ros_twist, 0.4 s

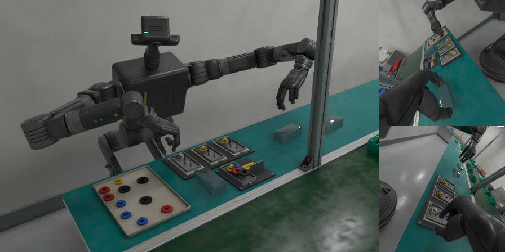R 436 -123 67, 1 1 -100, 17 98 1, 9, tips 15 29 124, 15 64 126, 7 43 74, -10 40 66, -22 39 59. L 502 380 121, 0 0 -100, -17 99 0, 59, tips 15 -10 125, 24 -84 125, 6 -84 125, -10 -40 66, -21 -39 60. Base. Camera 1400 -604 661, -78 46 -43, 54 84 -7

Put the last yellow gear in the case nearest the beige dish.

right_twist: {linear: {x: -0.015, y: -0.223, z: -0.001}, angular: {x: -0.01, y: 0.01, z: 0.02}}
right_gripper: {position: 0.009}
right_thumb: {thumb_x: 0.000, thumb_y: 0.000, thumb_z: 0.000}
right_index: {index_x: 0.000, index_y: 0.000, index_z: 0.000}
right_middle: {middle_x: 0.000, middle_y: 0.000, middle_z: 0.000}
right_ring: {ring_x: 0.000, ring_y: 0.000, ring_z: 0.000}
right_little: {little_x: 0.000, little_y: 0.000, little_z: 0.000}
left_twist: {linear: {x: 0.000, y: 0.000, z: 0.000}, angular: {x: 0.00, y: 0.00, z: 0.00}}
left_gripper: {position: 0.060}
left_thumb: {thumb_x: 0.000, thumb_y: 0.000, thumb_z: 0.000}
left_index: {index_x: 0.000, index_y: 0.000, index_z: 0.000}
left_middle: {middle_x: 0.000, middle_y: 0.000, middle_z: 0.000}
left_ring: {ring_x: 0.000, ring_y: 0.000, ring_z: 0.000}
left_little: {little_x: 0.000, little_y: 0.000, little_z: 0.000}
cmd_vel: {linear: {x: 0.000, y: 0.000}, angular: {z: 0.000}}
